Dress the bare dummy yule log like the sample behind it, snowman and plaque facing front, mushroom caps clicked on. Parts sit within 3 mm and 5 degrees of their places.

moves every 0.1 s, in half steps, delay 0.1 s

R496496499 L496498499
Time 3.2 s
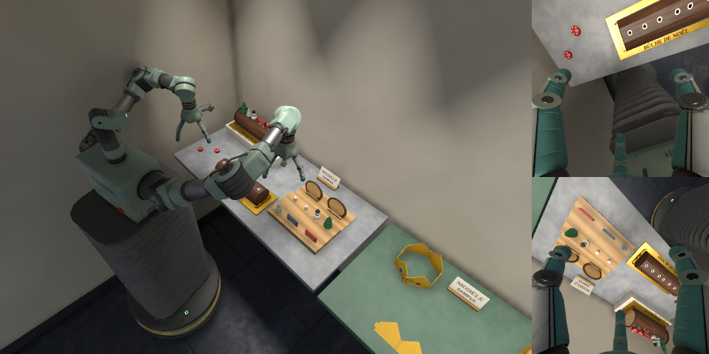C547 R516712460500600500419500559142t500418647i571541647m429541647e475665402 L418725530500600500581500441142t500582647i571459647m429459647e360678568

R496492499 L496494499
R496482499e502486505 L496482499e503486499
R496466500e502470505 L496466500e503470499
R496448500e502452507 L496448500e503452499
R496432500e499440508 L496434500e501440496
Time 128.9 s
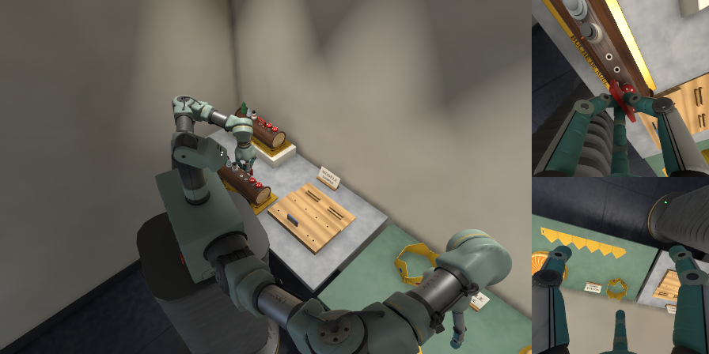C547 R589680317500600500455500589142t500418647i571541647m429541647e528634284 L474752501503600502571497570003t500513646i506495645m494495645e408689527

L479538522
L491526507
L497516501
hold
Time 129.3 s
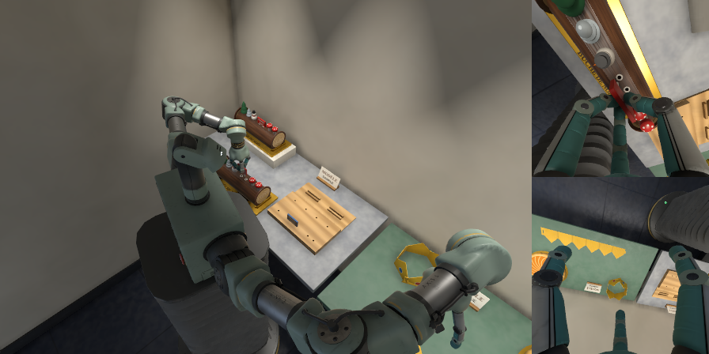C547 R589680317500600500455500589142t500418647i571541647m429541647e528634284 L469759506503600502571496570003t500513646i506495645m494495645e401689525

hold
hold
hold
hold
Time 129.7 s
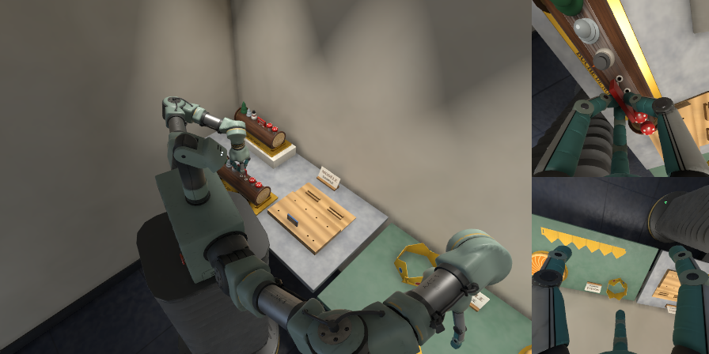C547 R589680317500600500455500589142t500418647i571541647m429541647e528634284 L469760506503600503571496570003t500513646i506495645m494495645e401689525

L498498499
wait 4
L499498497
L499500497
hold
hold
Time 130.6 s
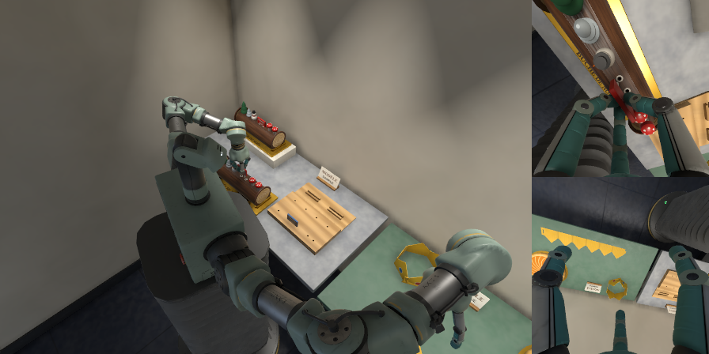C547 R589680317500600500455500589142t500418647i571541647m429541647e528634284 L469760506503600503571496570003t500513646i506495645m494495645e401689525

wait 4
L498500499
L502504501
L504508501
L504510501503500499500
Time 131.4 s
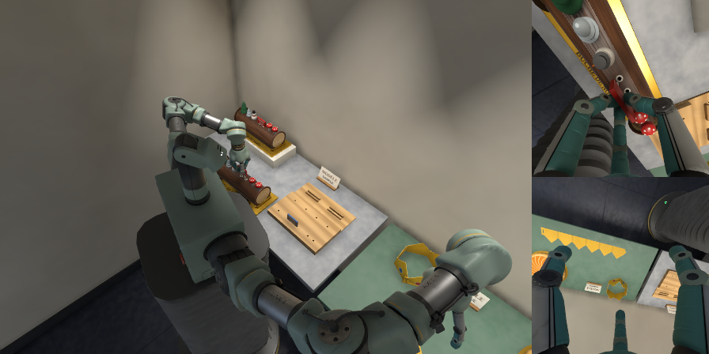C547 R589680317500600500455500589142t500418647i571541647m429541647e528634284 L469761506503600503571496570003t500513646i506495645m494495645e401689525

L504512501
L500512500
L500512500
L498510499
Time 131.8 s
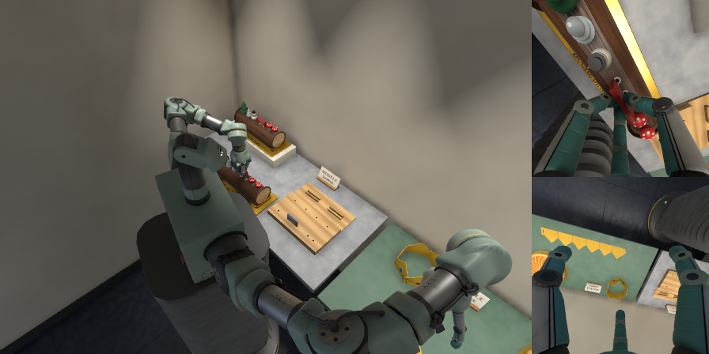C547 R589680317500600500455500589142t500418647i571541647m429541647e528634284 L470763507503600504571495570003t500513646i506495645m494495645e402690526

L498510499
L498508499
L498506499
L498506499
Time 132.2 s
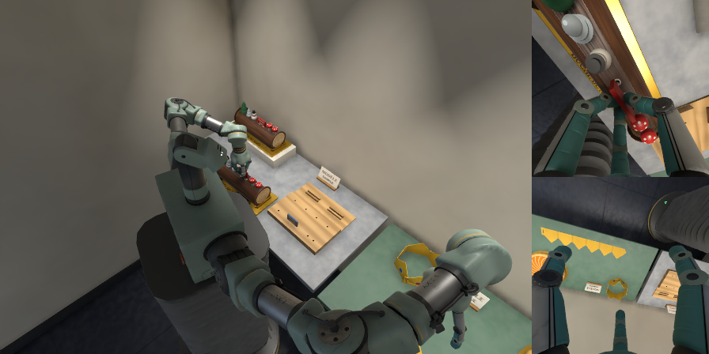C547 R589680317500600500455500589142t500418647i571541647m429541647e528634284 L470765507503600504571495570003t500513646i506495645m494495645e403691526

L498510499
L498512499
L498514499
L498514499
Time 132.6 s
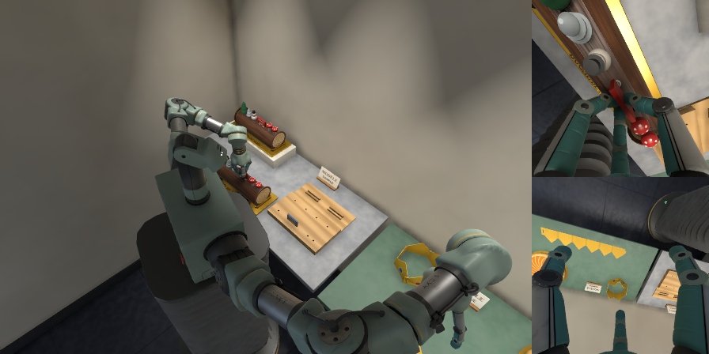C547 R589680317500600500455500589142t500418647i571541647m429541647e528634284 L470766507503600504571495570003t500513646i506495645m494495645e403691526

L498512499i489509492
hold
hold
Li488508492
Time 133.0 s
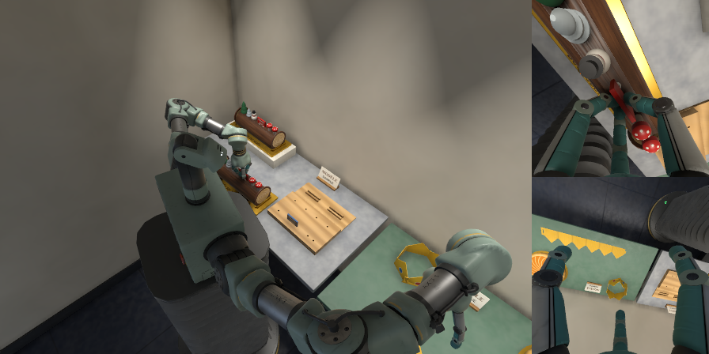C547 R589680317500600500455500589142t500418647i571541647m429541647e528634284 L470769507503600504571495570003t500513646i506495645m494495645e404692526

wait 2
Lt500489494i489508492m511508492
L498496499t500494497i496504496m504504496
Lt500502499i506498500m494498500
L498494499t500505501i510495502m490495502
L496490499t500505501i511495503m489495503
L496482499t500504501i508497502
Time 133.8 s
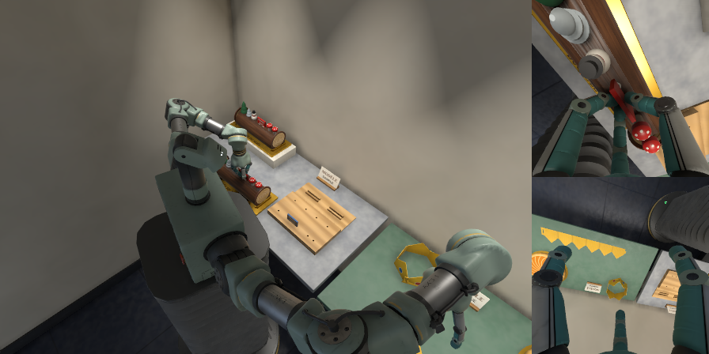C547 R589680317500600500455500589142t500418647i571541647m429541647e528634284 L470769507503600504571495570011t500516646i510493645m490493645e404692526

L498464499t500502500i503499501m497499501
L498446499500498500500t500503500i503498500m497499500
L491426501500496500500t500511500i510494500m491495500
L480412503499488502500t500513500i511493500m489493500
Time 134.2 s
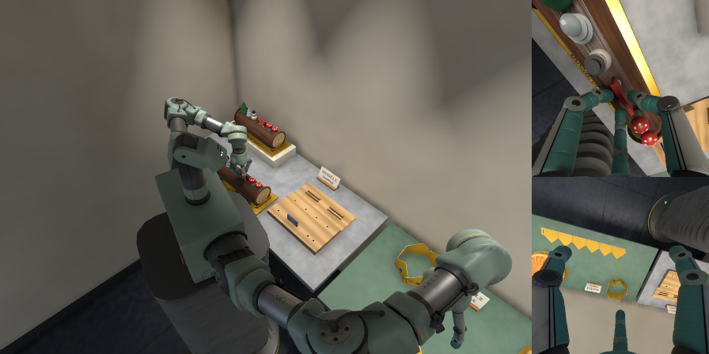C547 R589680317500600500455500589142t500418647i571541647m429541647e528634284 L470764507503600504571495570024t500520647i517490647m482490647e403690526

L458406510497470501500i509495500m491495500
L434410516497452503500
L411426522495436502500
L397444525495430502500
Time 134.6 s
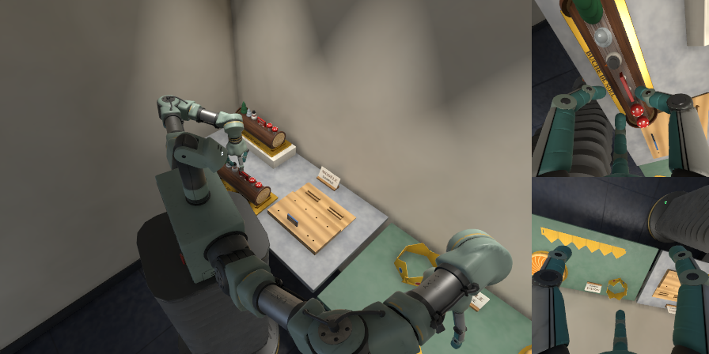C547 R590680317500600500455500589142t500418647i571541647m429541647e528634284 L465750508502600503561496579049t500533647i528484647m472484647e395686523

L390462527495428502500e391482438
L392474526496432500500e396488431
L406484523496446500500e415490436
L421492517497462501500e433488445
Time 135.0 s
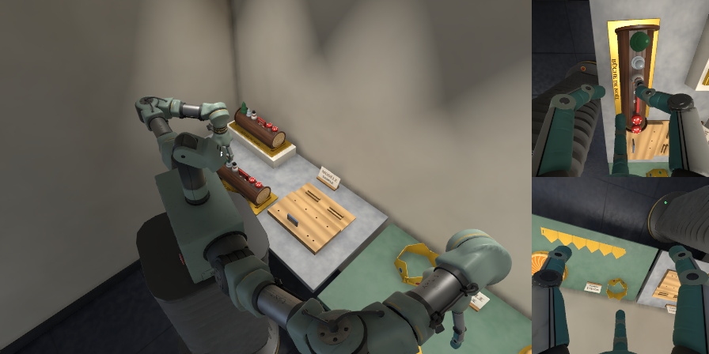C547 R589680317500600500455500589142t500418647i571541647m429541647e528634284 L448743513500600501526499596050t500533647i529483647m471484647e378682514

L443496515497478501500e453494461
L460496509e472494472
L478496507500496500500e484496486
L489500502
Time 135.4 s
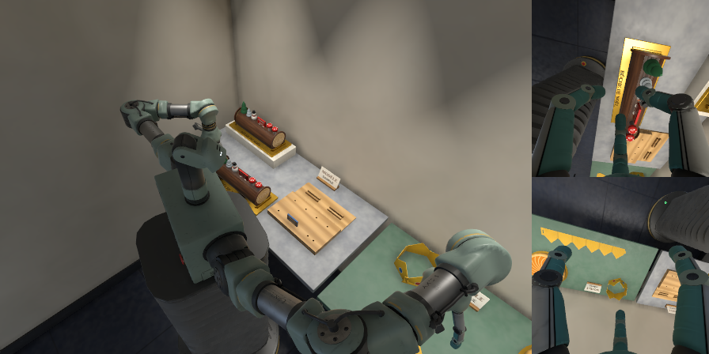C547 R589680317500600500455500589142t500418647i571541647m429541647e528633284 L438742515500600499509501600050t500533647i529483647m471484647e368681506

hold
hold
hold
hold
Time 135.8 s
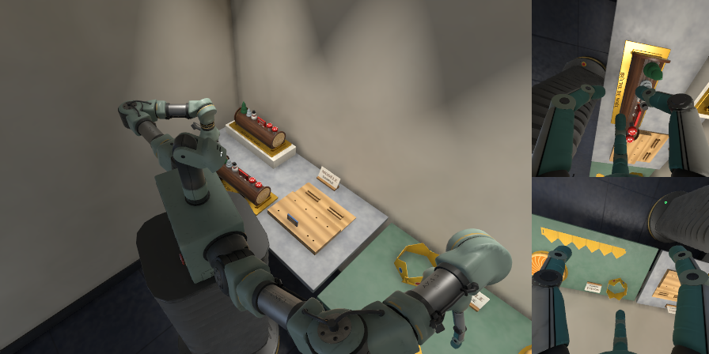C547 R589680317500600500455500589142t500418647i571541647m429541647e528634284 L436742516500600499509501600050t500533647i529483647m471484647e367680505

hold
hold
hold
hold
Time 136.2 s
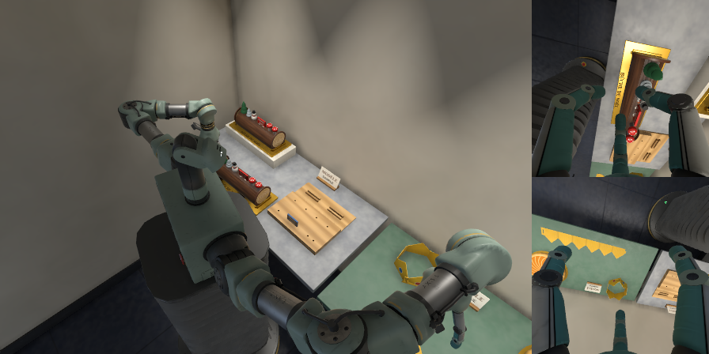C547 R589680317500600500455500589142t500418647i571541647m429541647e528634284 L436742516500600500509500600050t500533647i529483647m471484647e367680505

hold
hold
hold
hold
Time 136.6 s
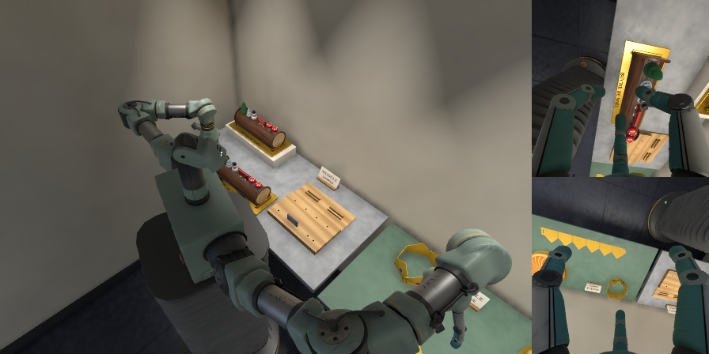C547 R589680317500600500455500589142t500418647i571541647m429541647e528634284 L436742516500600500509500600050t500533647i529483647m471484647e367680505

done
